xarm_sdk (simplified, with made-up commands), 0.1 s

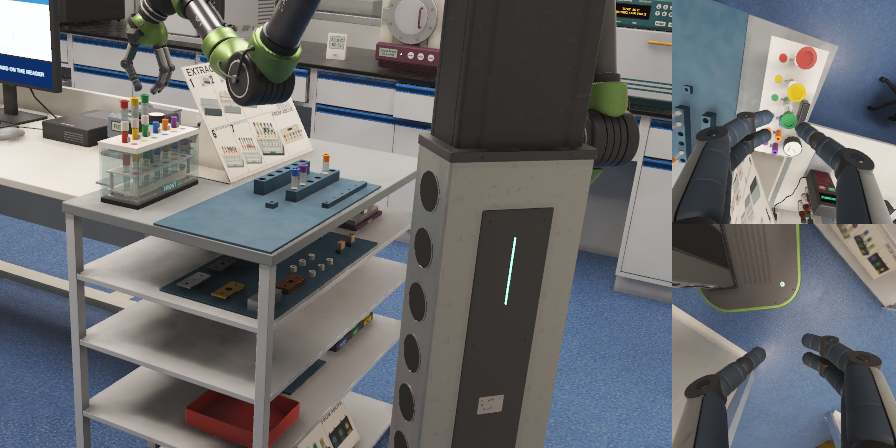R 151 -223 713, 0 0 -100, 100 0 0, 39, tips 0 -29 145, 12 28 147, -12 28 147. L 610 468 1112, 1 0 -100, 56 83 1, 26, tips 0 22 146, 12 -21 147, -12 -21 147. Base. Camera -1176 649 1435, 89 -32 -33, -31 -95 7
right.set_servo_cartesian([151.4, -222.7, 712.9, -179.9, 0.1, 90.1])
right.set_gripper_position(266)
right.move_thumb(0.0, -28.9, 145.2)
right.move_index(11.5, 27.6, 146.7)
right.move_middle(-11.5, 27.6, 146.7)
left.set_servo_cartesian([610.1, 468.4, 1112.0, 179.7, 0.3, 146.2])
left.set_gripper_position(177)
left.move_thumb(0.0, 22.5, 145.9)
left.move_index(11.5, -20.8, 147.1)
left.move_middle(-11.5, -21.0, 146.6)
base.move(0.0, 0.0, 0.0)

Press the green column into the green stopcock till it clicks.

right.set_servo_cartesian([151.5, -222.6, 712.9, -180.0, 0.2, 90.1])
right.set_gripper_position(267)
right.move_thumb(0.0, -28.7, 145.5)
left.set_servo_cartesian([601.2, 456.7, 1108.0, 179.8, 0.2, 146.2])
left.move_index(11.5, -20.9, 147.1)
left.move_middle(-11.5, -21.1, 146.5)
base.move(-0.1, -0.1, 0.0)
